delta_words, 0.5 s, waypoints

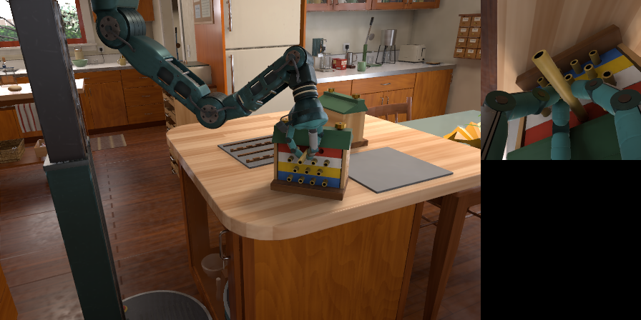R 171 329 866, 8 98 20, -15 -18 97, 10, tips 0 -10 150, 18 10 153, -7 4 149. Base. Camera 1377, -1 37 93, 100 3 0

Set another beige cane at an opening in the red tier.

R away 1 tipaway 0 open 17t500489502i507503499m488506502 B500500500
